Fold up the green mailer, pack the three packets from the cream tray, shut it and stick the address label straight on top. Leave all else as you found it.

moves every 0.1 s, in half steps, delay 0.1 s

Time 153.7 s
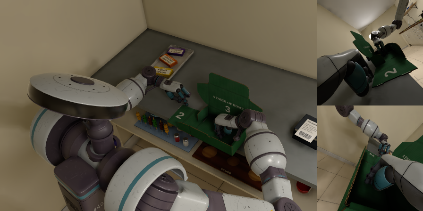C545 R532837523488598513432482571000t519565647i533555651m504567655e564787387 L489834576554578469433562540000t529445600i526443652m508445593e374803522

R534520518t501497501i498503502m501497499 L425480424494506492500e411518449
R521528510t500490503i499506503m501499500 L423480420493506490500e409516446
R509522504t500489503i500506502m500500501 L437484435
R504522500t500490503i501505502 L460494458495504496500
R504522500497500499500t499490502i502505501m500501501 L485500483
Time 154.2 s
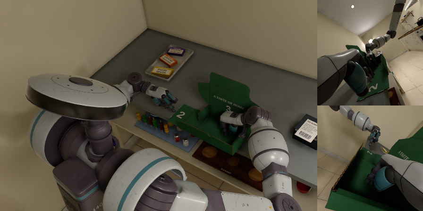C545 R536839525487598514432481571000t518562647i532558653m504567654e563787390 L473829559557574465437567540000t529445600i526443653m508445593e354805511

Ri503506501m500502501 L498502496
Rt498490502i503507502
Ri503508503m499502502
Ri503508503
Rm499503502
Rt497490502i504508503
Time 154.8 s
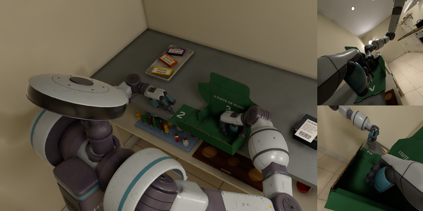C545 R537839526487598514432481571000t518560646i533557652m504567653e564787390 L472829558557573464438568540000t529445600i526443653m508445593e354806511

L503504501
Rt498492502i503508503
hold
Rt502508499i501501501m500498501 L503500501
Rt504518495i499494498m501494498
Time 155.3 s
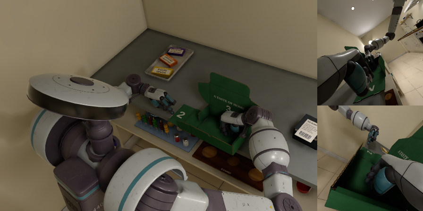C545 R537839526487598513432481571000t515552648i534559653m504568654e564787390 L472830558557574464438568540000t529445600i526443653m508445593e354806511

Rt505524492i498490496m501492497
Rt505520493i498491496m501492497 L496506484499502498500
Rt505516493i497494496 L486518442500506496500
R502520495t504514494i496494497m502492497 L483526410499510494500
Ri496494497 L493526403499510494500
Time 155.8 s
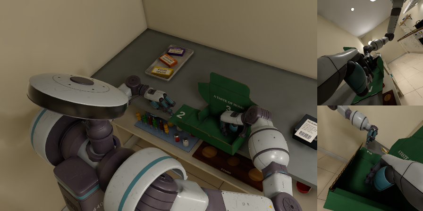C545 R537839526487598513432481571000t519564647i534554651m504566653e564787390 L471832551558572462440569541000t529445600i526443653m508445593e350808505

Rt504513495 L516518422500508496500
Rt503508497i496496498m502494498 L543512444
Rt501501500i497500500m501496499 L561504471e533512503
Rt500494502i498503502m501498500 L563500497498502501500
Rt500488503i500506502m500500501 L558500522
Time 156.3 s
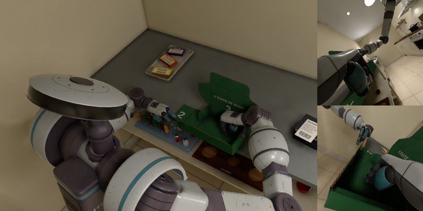C545 R537839526487598514432482571000t519564648i532558653m505567654e564787390 L478834535558571460444570544000t529445600i526443653m508445593e353812501

Rt500489503i501505502m500500501 L557500536496500502500
Rt499489503m500501501 L560500539
Ri502506502 L566498531i500499500
Rt499490503i503507502 L571500511i500499501
Rt498490502m499502502 L570500491498500501500i500498501
